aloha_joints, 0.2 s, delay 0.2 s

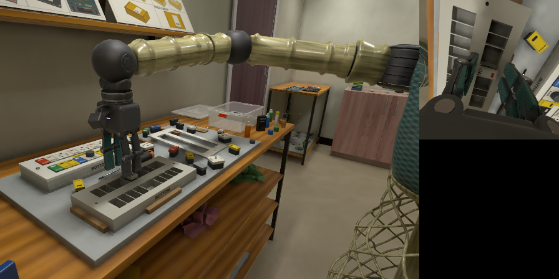R joints 95 34 80 78 96 85 1, 890 -181 873, -1 -1 -100, 68 -73 0, 48. Torso joints 567. Base. Camera 841 389 1138, -26 -91 -34, -97 25 5
[1.663, 0.593, 1.398, 1.366, 1.669, 1.477, 0.014, 0.43, 0.567, 0.000, 0.000, 0.000]

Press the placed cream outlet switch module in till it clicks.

[1.651, 0.593, 1.391, 1.367, 1.663, 1.462, 0.015, 0.12, 0.567, 0.000, 0.000, 0.000]
